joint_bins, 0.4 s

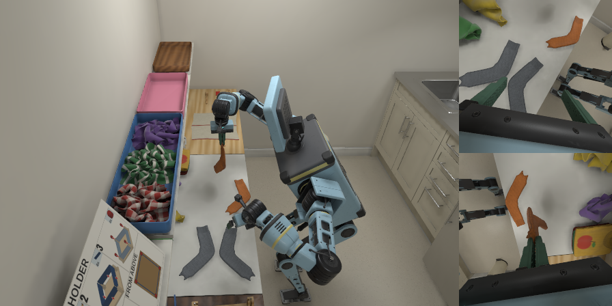R joints 148 33 -81 96 115 -109 -26, 473 -150 317, -2 1 -100, 100 8 -2, 4. L joints 139 84 -86 128 116 -77 -24, 401 290 211, 17 -48 -86, -94 -35 1, 110. Torso joints 315. Base. Camera 518 1239 1348, -5 -78 -62, -100 5 2

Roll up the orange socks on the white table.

134 132 123 138 135 133 76 1 128 128 128 128 128 128 128 255 128 128 128 128
